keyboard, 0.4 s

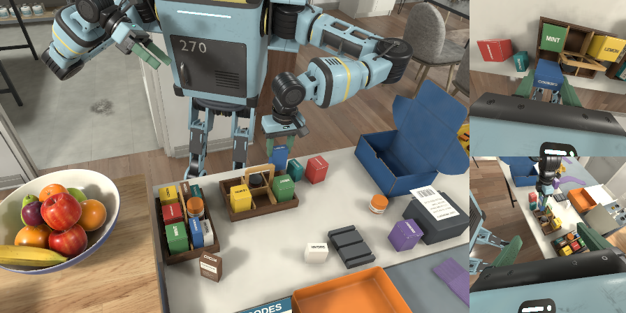R -190 392 792, 76 58 -28, -5 -38 -92, 110. L 141 630 710, 0 100 1, -97 0 -24, 48. Base. Camera 786, 1 68 73, 100 -1 0

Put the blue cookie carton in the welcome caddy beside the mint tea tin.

L> a1 f20 w1 q2 x10
